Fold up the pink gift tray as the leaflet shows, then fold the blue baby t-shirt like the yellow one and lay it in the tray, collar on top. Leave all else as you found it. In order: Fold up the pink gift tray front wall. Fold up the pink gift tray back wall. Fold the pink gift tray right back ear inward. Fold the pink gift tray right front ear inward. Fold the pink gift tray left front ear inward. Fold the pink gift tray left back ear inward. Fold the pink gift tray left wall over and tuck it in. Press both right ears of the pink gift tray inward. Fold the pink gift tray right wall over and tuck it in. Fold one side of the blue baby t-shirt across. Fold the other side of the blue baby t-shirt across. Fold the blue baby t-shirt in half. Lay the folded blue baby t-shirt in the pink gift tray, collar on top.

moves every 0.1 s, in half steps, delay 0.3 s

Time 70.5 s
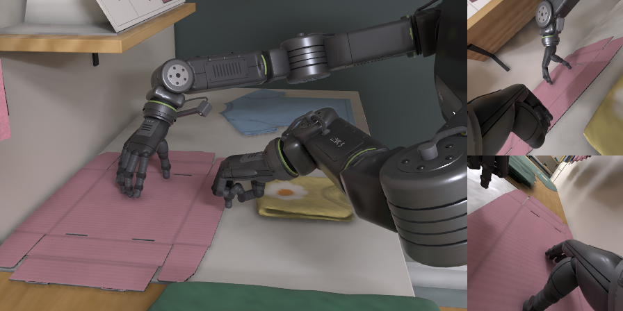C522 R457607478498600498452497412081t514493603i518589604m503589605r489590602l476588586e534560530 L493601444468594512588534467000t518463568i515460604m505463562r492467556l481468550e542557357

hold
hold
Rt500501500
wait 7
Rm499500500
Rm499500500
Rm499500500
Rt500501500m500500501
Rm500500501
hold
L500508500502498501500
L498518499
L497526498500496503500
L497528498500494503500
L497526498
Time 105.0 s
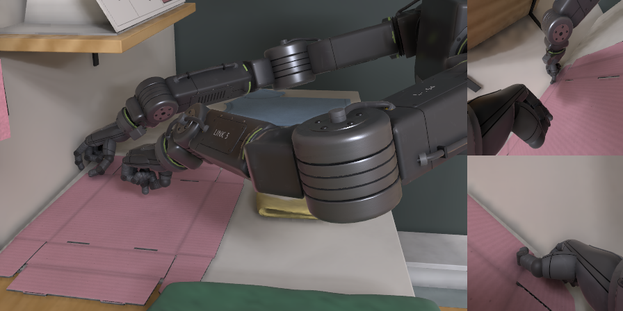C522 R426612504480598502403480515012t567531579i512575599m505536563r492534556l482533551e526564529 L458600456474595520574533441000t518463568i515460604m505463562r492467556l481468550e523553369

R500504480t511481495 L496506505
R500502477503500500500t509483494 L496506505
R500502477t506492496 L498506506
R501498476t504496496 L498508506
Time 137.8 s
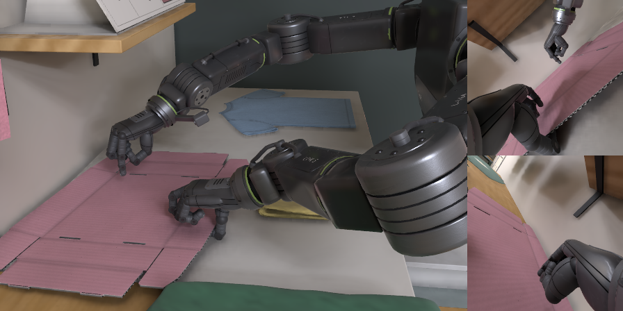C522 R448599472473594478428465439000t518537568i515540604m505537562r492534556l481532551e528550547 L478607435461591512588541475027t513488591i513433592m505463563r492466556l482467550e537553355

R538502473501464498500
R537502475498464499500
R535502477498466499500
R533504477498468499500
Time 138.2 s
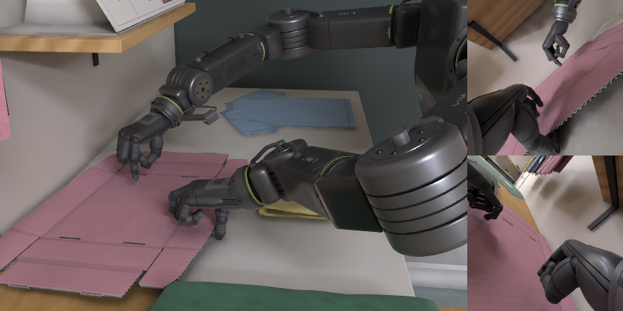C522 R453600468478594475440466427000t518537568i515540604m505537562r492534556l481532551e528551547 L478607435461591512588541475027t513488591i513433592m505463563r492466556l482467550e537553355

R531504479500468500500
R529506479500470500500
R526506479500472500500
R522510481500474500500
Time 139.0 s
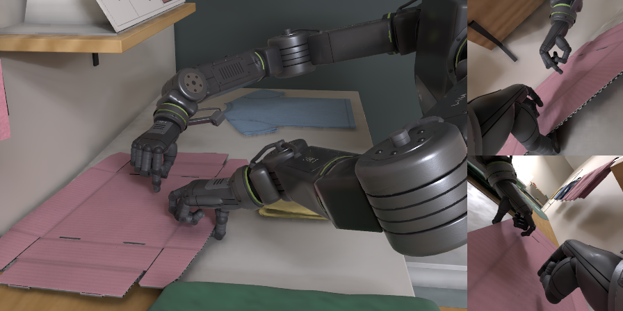C522 R463602460489594469469467411000t518537568i515540604m505537562r492534556l481532551e529562543 L478607435461591512588541475027t513488591i513433592m505463563r492466556l482467550e537553355

R504514501
R503514502i499503501
R502516501e499502494
R502516501e499502494
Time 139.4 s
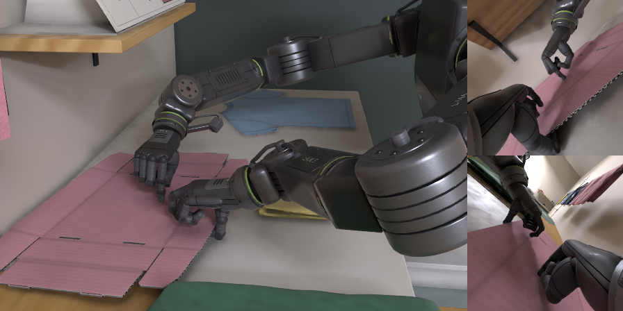C522 R464605459491594468475467409000t518537568i515540604m505537562r492534556l481532551e529564541 L478607435461591512588541475027t513488591i513433592m505463563r492466556l482467550e537553355

R502516501
R502518501
R502518501 Lt500498499
Lt500498498
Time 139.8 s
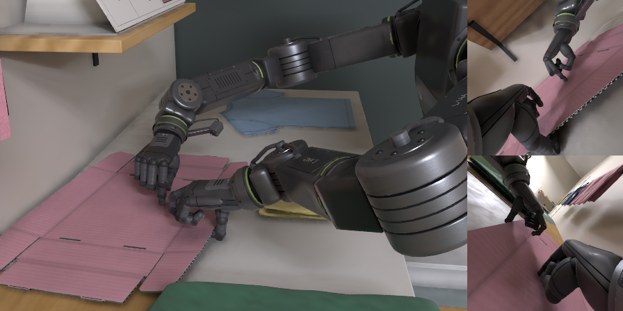C522 R464607459491594468475467409000t518537568i514540604m505537562r492534556l481532551e529564540 L478608435461591512588541475028t513489591i513433592m505463563r492466556l482467550e537553355

hold
Lt500498498
hold
Lt501498498
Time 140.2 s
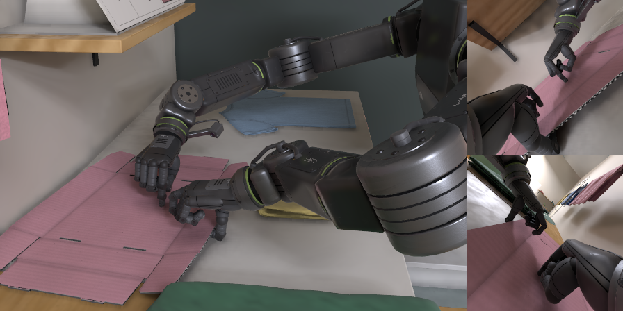C522 R464607459491594468475466409000t518537568i514540604m505537562r492534556l481532551e529565540 L478608435461591512588541474027t513488591i513433592m505463563r492466556l482467550e537553355

Ri500502500
hold
L500494500
Ri500498500 L499490502
Ri500496499 L499486502t501499498
Ri501495499 L498482503t501498497
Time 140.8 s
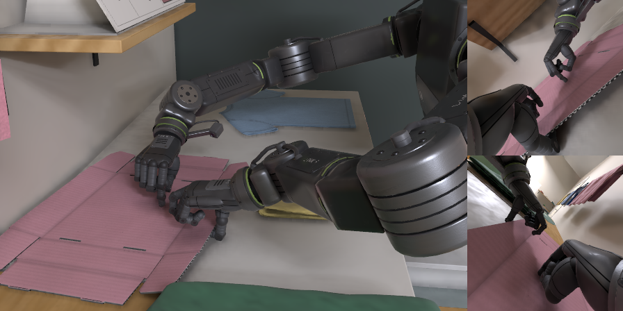C522 R464607459491594468475466409000t518537568i515541604m505537562r492534556l481532551e529565540 L478608435461591512588541474027t514488591i513433592m505463563r492466556l482467550e537553355

Ri500497499 L495478504
Ri501496498 L492474504
Ri501494497 L491472506t499499498
L487472508
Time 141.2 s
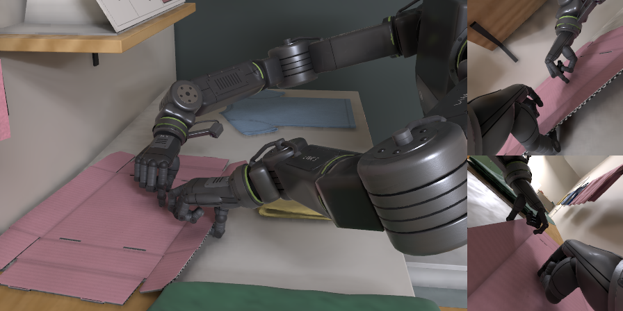C522 R464607459491594468475466409000t518537568i515539604m505537562r492534556l481532551e529565540 L478605435460591512587541474026t515487590i513433592m505463563r492466556l482467550e537553355

Ri501495498 L484470508
Ri501495498 L481472508
Ri501492497 L478474509t499499497
Ri501493497 L476476509
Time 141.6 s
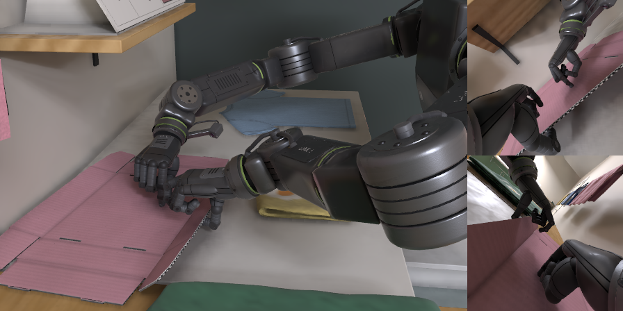C522 R464607459491594468475466409000t518537568i515538604m505537562r492534556l481532551e529565540 L475601436461591512587541474027t514488591i513433592m505463563r492466556l482467550e536551355

Ri502491496 L473478509
L473482509
Ri502492496 L470486510
L470490510
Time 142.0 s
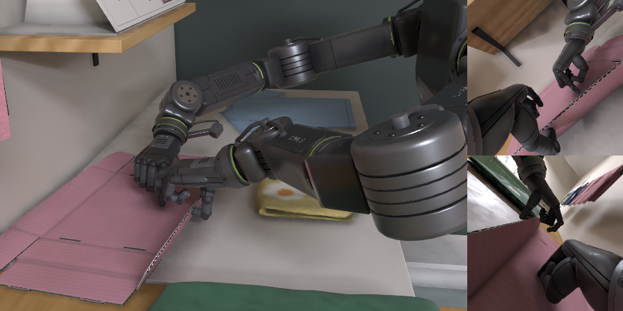C522 R464607459491594468475466409000t518537568i515538604m505537562r492534556l481532551e529565540 L472599437461591512588541474027t514488590i513433592m505463563r492466556l482467550e534550357

L471496508e482492517
L473500509
L477502507t500500498
Ri502492496 L480502507
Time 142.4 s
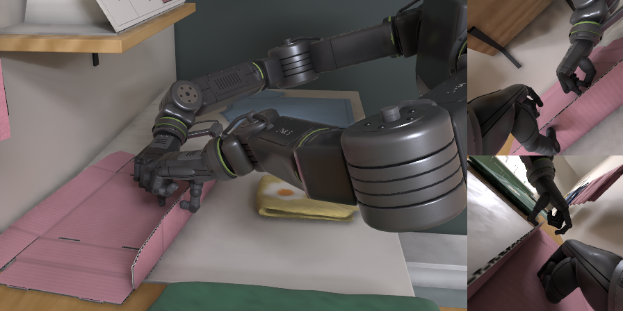C522 R464607459491594468475466409000t518537568i515537603m505537562r492534556l481532551e529565540 L468597439461591512588541474027t514488590i513433592m505463563r492466556l482467550e532549358

L486502505t501500498
Ri502491496
Ri502491495 L496502502
hold
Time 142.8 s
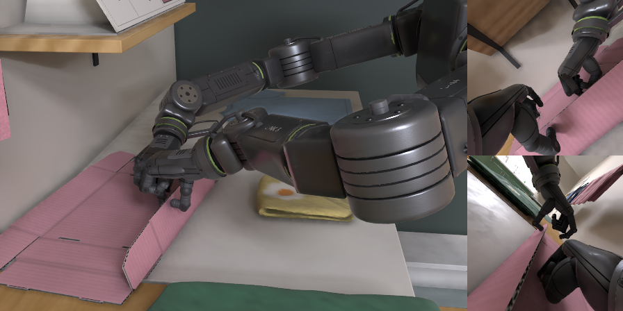C522 R464607459491594468475466409000t518537568i515537603m505537562r492534556l481532551e529565540 L464597439461591512588541474026t514487590i513433592m505463563r492466556l482467550e530548360

Ri502491495
Lt501501499
Ri502492496
L503500500
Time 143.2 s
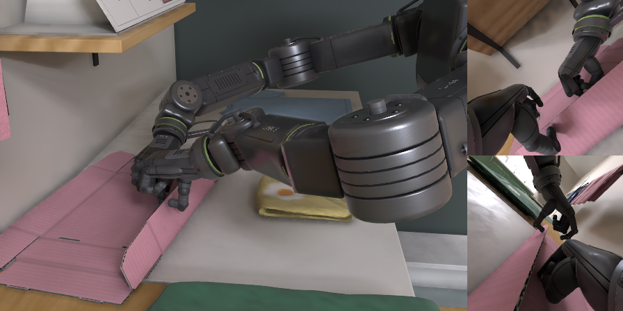C522 R464607459491594468475466409000t518537568i515537603m505537562r492534556l481532551e529565540 L464597439461591512588541474027t515488590i513433592m505463563r492466556l482467550e530548360

L508500499
L515500497
L521502496
L524502495
L526506495
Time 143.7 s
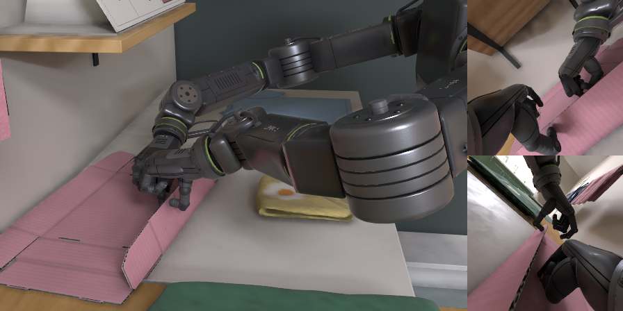C522 R464607459491594468475466409000t518537568i515537603m505537562r492534556l481532551e529565540 L465597439461591512588541474027t515488590i513433592m505463563r492466556l482467550e531548360

L525508494t501501499
L524510495
L521510496
L515510497
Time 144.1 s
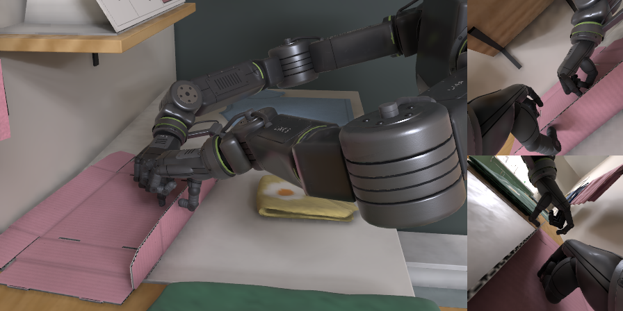C522 R464607459491594468475466409000t518537568i515537603m505537562r492534556l481532551e529565540 L469597438461591512588541474027t515488590i513433592m505463563r492466556l482467550e533549358

L510506497
hold
hold
Lt499502499
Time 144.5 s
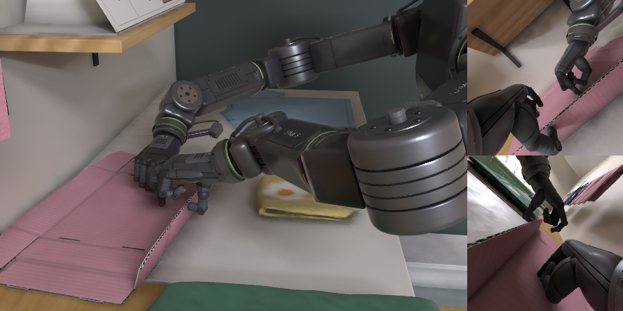C522 R464607459491594468475466409000t518537568i515537603m505537562r492534556l481532551e529565540 L472598437461591512588541475027t516488590i513433592m505463563r492466556l482467550e534549357

hold
hold
hold
hold
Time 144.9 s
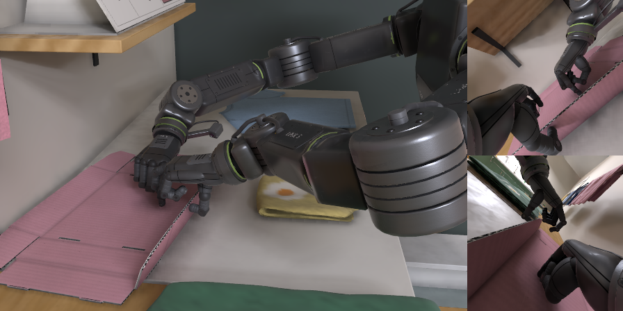C522 R464607459491594468475466409000t518537568i515537603m505537562r492534556l481532551e529565540 L472598437461591512588541475027t516488590i513433592m505463563r492466556l482467550e534550356

L499500502
Lt499500499
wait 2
L504502501
L508506499
L511508498
L514510498
L514510498
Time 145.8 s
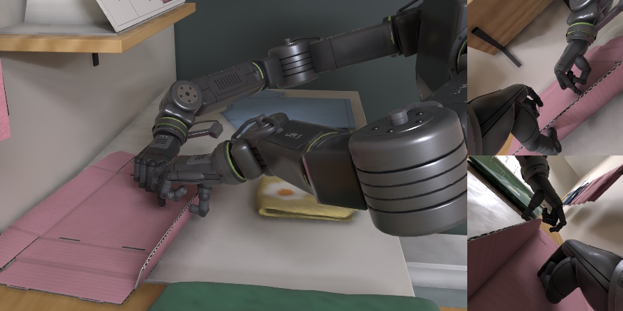C522 R464607459491594468475466409000t518537568i515537603m505537562r492534556l481532551e529565540 L472599437461591512588541475027t515488590i513433592m505463563r492466556l482467550e535550356

L511510498
L508506499t499500500
L504504501
hold
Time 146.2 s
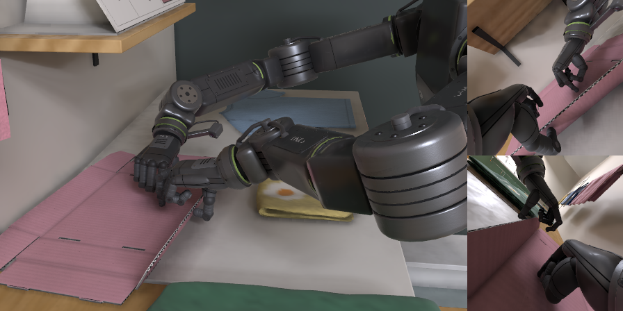C522 R464607459491594468475466409000t518537568i515537603m505537562r492534556l481532551e529565540 L474600436461591512588541475027t514488590i513433592m505463563r492466556l482467550e536551356

hold
hold
R505510506
R506502509
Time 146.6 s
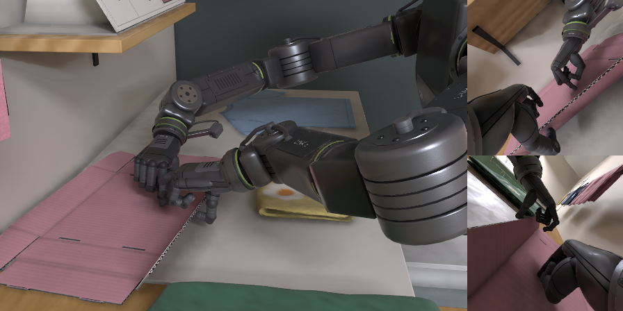C522 R464607459491594468475466409000t518537568i515537603m505537562r492534556l481532551e529565540 L475601436461591512588541475027t514488590i513433592m505463563r492466556l482467550e536551355

R502496511
R496490512i501492496
R484490511
R474490511i499505503
R466496512i499508505
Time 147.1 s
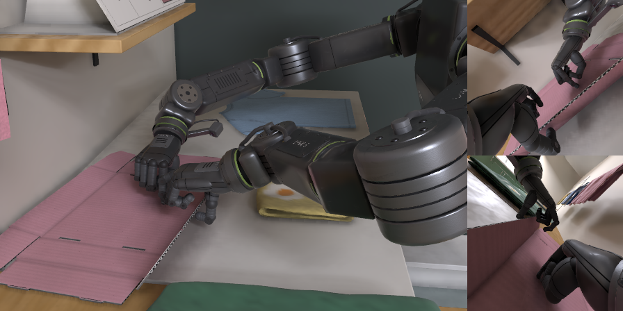C522 R463607460491594468475467409000t518537568i516530599m505537562r492534556l481532551e529564541 L475601436461591512588541474027t514488590i513433592m505463563r492466556l482467550e536551355

R463500512i498508504
R470506510i499505502
R480510507
R491512506 L499496502
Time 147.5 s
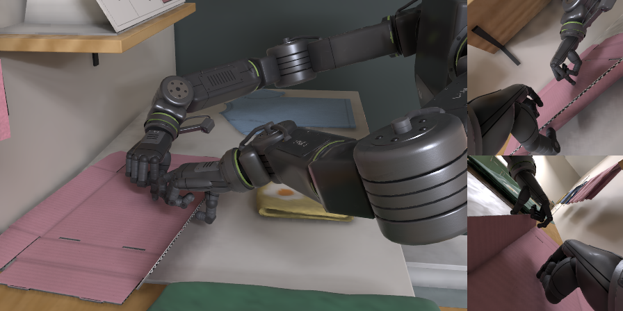C522 R458606462492594468475467409000t518537568i515538604m505537562r492534556l481532551e528564536 L475601436461591512588541475027t514488590i513433592m505463563r492466556l482467550e536551355

R498512503 L495492504
R500512503 L488488506
Ri499502501 L482484507
L476484509e484488511
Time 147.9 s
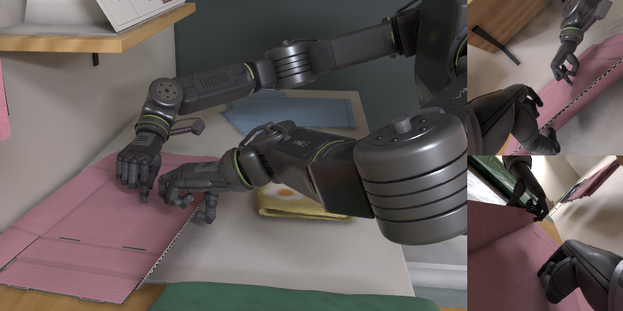C522 R455607462491594468475467409000t518537568i515539604m505537562r492534556l481532551e527564533 L474600436461591512588541474027t514488590i513433592m505463563r492466556l482467550e536551355

L472484511e481488515
L466488512e479492517
L463490512e479492517
L463496512
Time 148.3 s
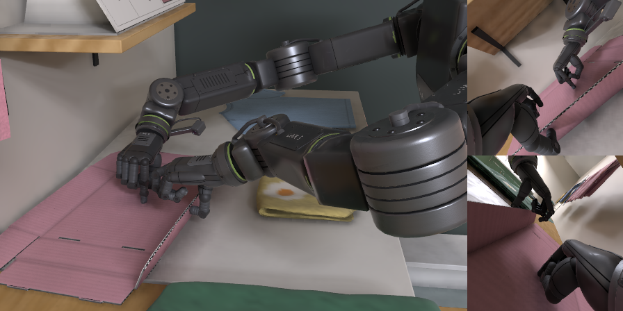C522 R455607463491594468475467409000t518537568i515540604m505537562r492534556l481532551e527565532 L470598438461591512588541475028t513489591i513433592m505463563r492466556l482467550e534549357

L463500512t501498500
L463508512
L466512512
L467518510t500497499
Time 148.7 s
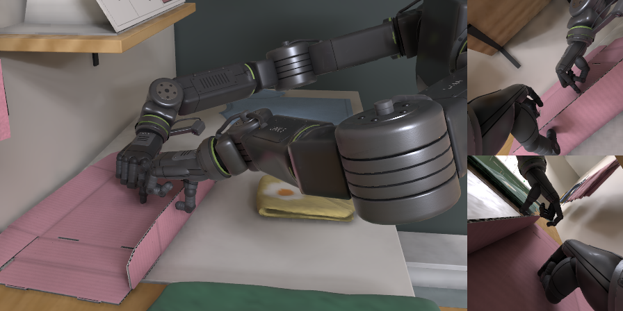C522 R455607463491594468475467409000t518537568i514541605m505537562r492534556l481532551e527565532 L464597439461591512588540474029t513490591i513433592m505463563r492466556l482467550e530548360

L470520510
L474522508t500496499
L478522506
L484522505
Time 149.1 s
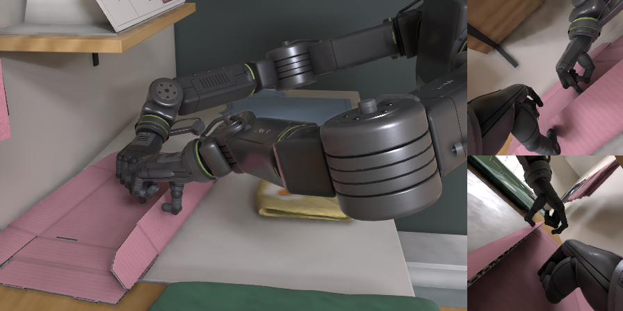C522 R455607463491594468475467409000t518537568i514541605m505537562r492534556l481532551e527565533 L460599441461592512588540474028t513489591i513433592m505463563r492466556l482467550e528549363

Ri500499500 L481526505
R501512498501500498500 L482528504
R498512499 L482530504
Ri500498499 L483526502
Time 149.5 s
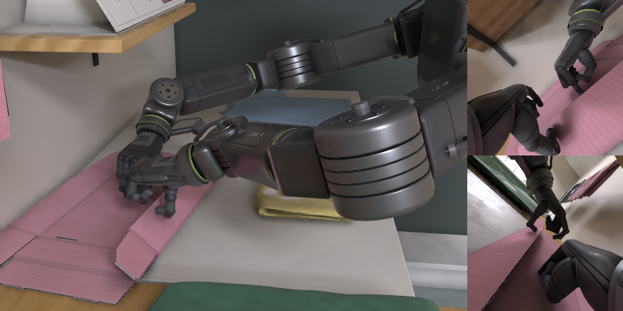C522 R456607463491594468475467409000t518537568i514542605m505537562r492534556l481532551e527565532 L458601441462592512588540474027t513488590i513433592m505463563r492466556l482467550e527550364

L482528504
hold
Ri500501500
Ri500501500
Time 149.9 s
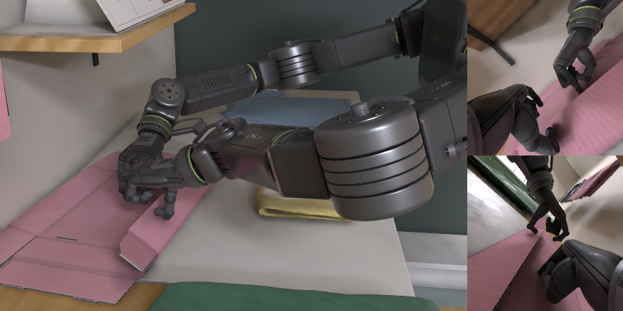C522 R456607462491594468475467409000t518537568i515540604m505537562r492534556l481532551e527565532 L458602441462592511588540474026t513487590i513433592m505463563r492466556l482467550e526551365

Lt501500501
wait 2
L482516501
L482508501
L488498499t502500501
L500492497
L512486494t500498500
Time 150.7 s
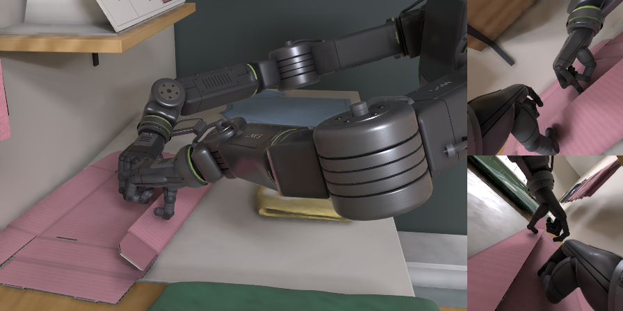C522 R456607462491594468475467409000t518537568i515540604m505537562r492534556l481532551e527565532 L458601442462592511588540474027t513488590i513433592m505463563r492466556l482467550e526551365

L523482493t499498500e513484482
L533482490e516488482
L537486488t498498500e520488477
Ri499502501 L540492487
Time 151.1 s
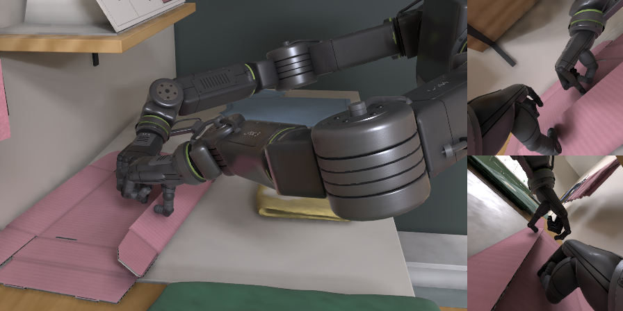C522 R455607462492594468475467409000t518537568i515539604m505537562r492534556l481532551e527565532 L459599441461591512588540474028t515489591i513433592m505463563r492466556l482467550e527550363

L540498487t498499500
L538504489
L534508491t499499500
Ri499502500 L530510493
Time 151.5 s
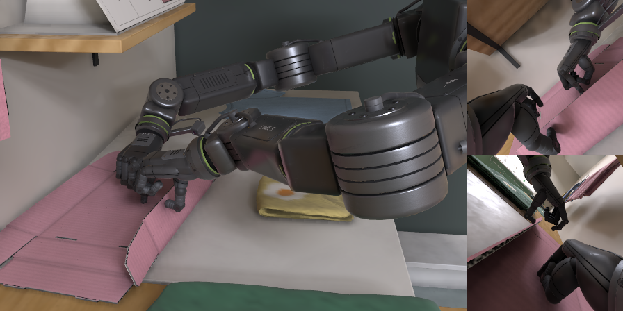C522 R455607462492594468475467409000t518537568i515539604m505537562r492534556l481532551e527565532 L464597439461591512588541475027t513488591i513433592m505463563r492466556l482467550e531548359

L526512492t501500500
Ri499503501 L522512494t501501500
Ri499502500 L516510495
hold
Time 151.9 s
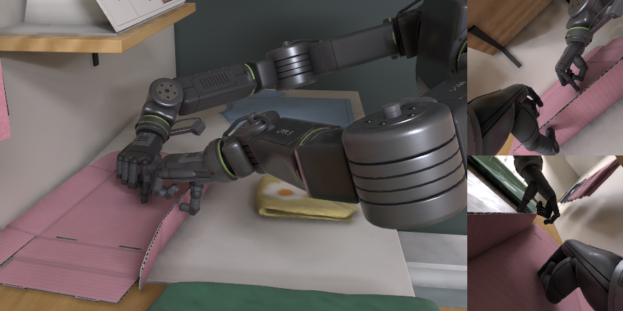C522 R455607462492594468475467409000t518537568i515539604m505537562r492534556l481532551e527565532 L470598437461591512588541475026t512487591i513433592m505463563r492466556l482467550e533549357

Ri499503501 L504504501
Ri498506502
hold
Ri499503501
